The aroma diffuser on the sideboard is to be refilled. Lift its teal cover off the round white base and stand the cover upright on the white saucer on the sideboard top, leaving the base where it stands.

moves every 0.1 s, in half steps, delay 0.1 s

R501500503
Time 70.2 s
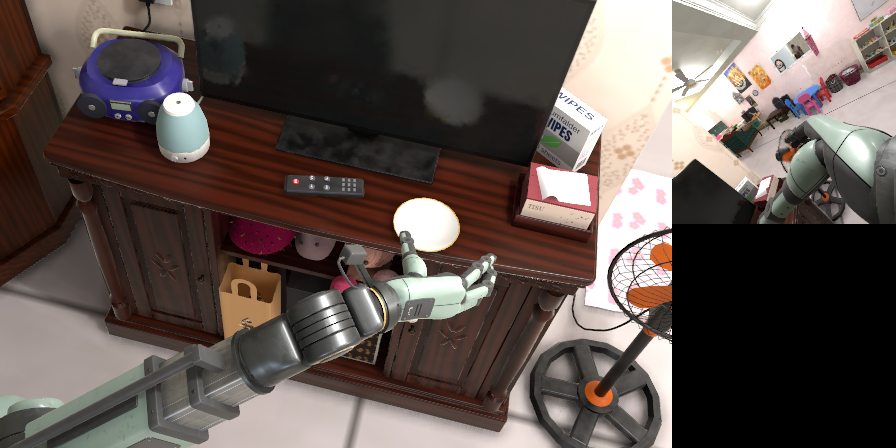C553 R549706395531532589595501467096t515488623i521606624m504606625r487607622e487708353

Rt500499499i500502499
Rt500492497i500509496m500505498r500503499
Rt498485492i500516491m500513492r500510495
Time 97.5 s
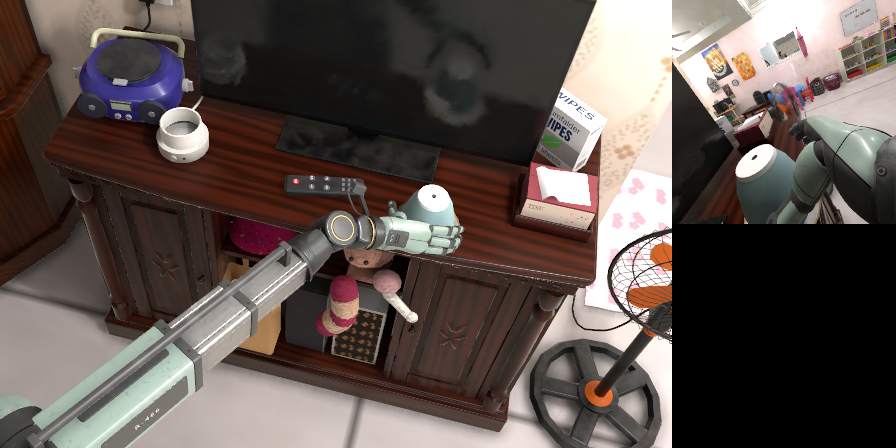C553 R561793474545551574587493452096t515474615i521619616m504620617r487621613e497772432

R457432430
R463440441
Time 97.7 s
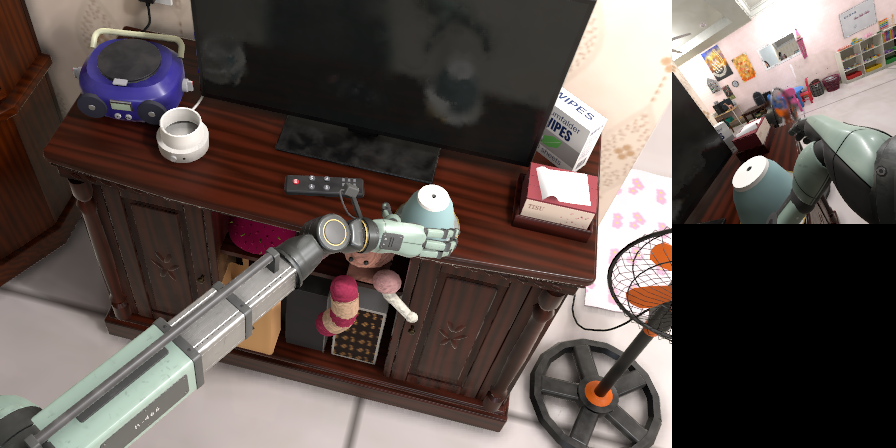C553 R558788470545551574587493452096t515474615i521619616m504620617r487621613e493767425

R471454454
R483470471
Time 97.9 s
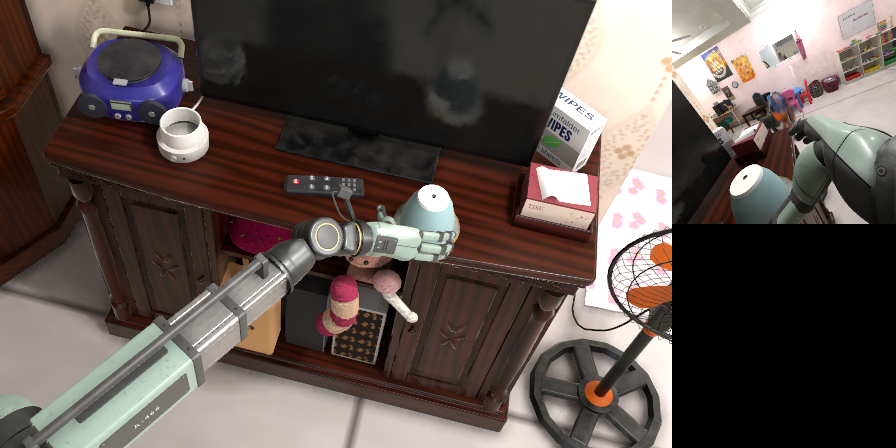C553 R554781463545551574587493452096t515474615i521620616m504620617r487621613e490762420

hold
hold
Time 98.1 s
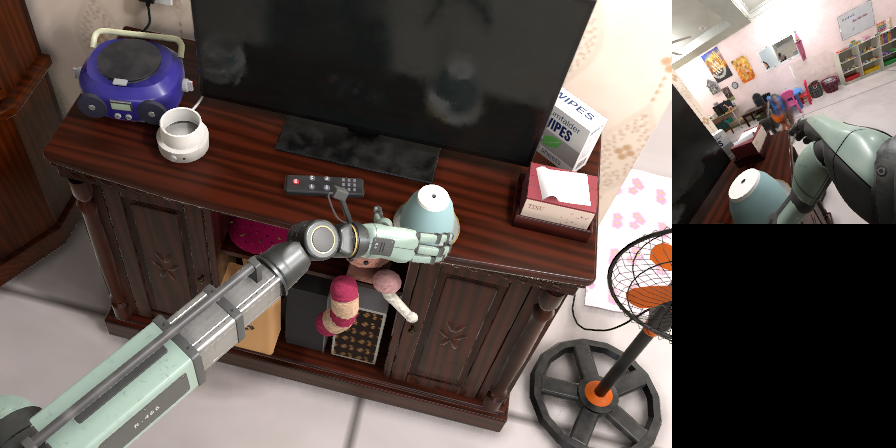C553 R552779460545551574587493452096t515474615i521620616m504620617r487621613e487759417

hold
hold
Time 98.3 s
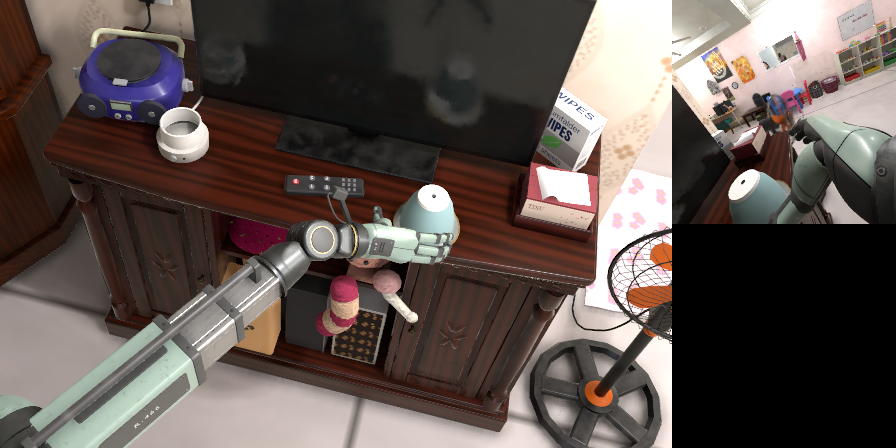C553 R552779460545551574587493452096t515474615i521620616m504620617r487621613e487759416

hold
hold
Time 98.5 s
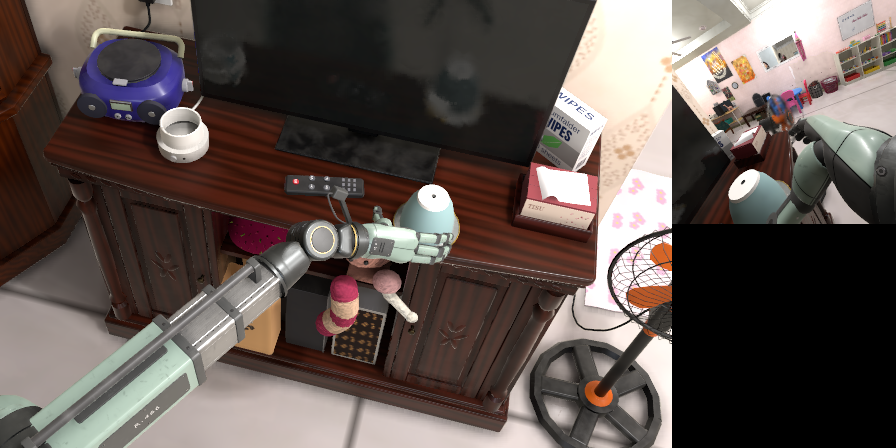C553 R552779460545551574587493452096t515474615i521620616m504620617r487621613e487759416

hold
hold
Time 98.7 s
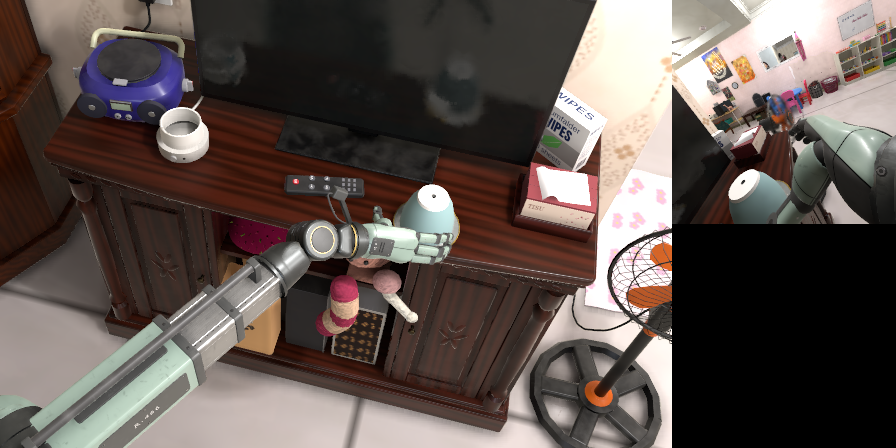C553 R552779460545551574587493452096t515474615i521620616m504620617r487621613e487759416

hold
